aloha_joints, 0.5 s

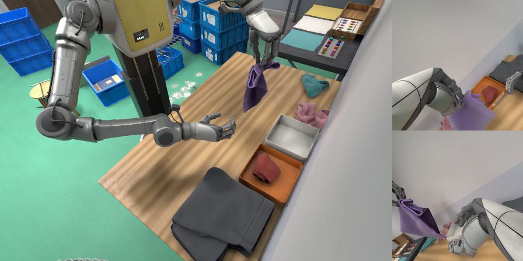R joints 41 50 -65 107 40 -2 99, 615 -19 1042, -18 95 -26, 98 18 0, 43, tips 14 21 134, 25 80 135, 7 80 135, -11 81 132. L joints 125 61 -126 131 54 -52 109, 616 138 1210, 9 0 -100, -100 1 -9, 0, tips 17 -44 134, 25 -61 135, 6 -59 135, -11 -54 132. Torso joints 823. Base. Camera 955 -396 1601, -51 36 -78, 64 76 -7
[2.190, 1.069, -2.193, 2.284, 0.944, -0.902, 1.896, 0.00, 0.017, -0.044, 0.134, 0.025, -0.061, 0.135, 0.006, -0.059, 0.135, -0.011, -0.054, 0.132, 0.713, 0.876, -1.141, 1.874, 0.691, -0.032, 1.731, 0.41, 0.014, 0.021, 0.134, 0.025, 0.080, 0.135, 0.007, 0.080, 0.135, -0.011, 0.081, 0.132, 0.823, 0.000, 0.000, 0.000]

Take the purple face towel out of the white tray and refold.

[2.190, 1.069, -2.193, 2.285, 0.944, -0.902, 1.896, 0.00, 0.019, -0.059, 0.128, 0.023, -0.050, 0.131, 0.006, -0.055, 0.133, -0.011, -0.054, 0.132, 0.784, 0.722, -1.230, 1.724, 0.744, 0.084, 1.709, 0.37, 0.014, 0.025, 0.134, 0.025, 0.079, 0.135, 0.007, 0.078, 0.135, -0.011, 0.079, 0.132, 0.823, 0.000, 0.000, 0.000]
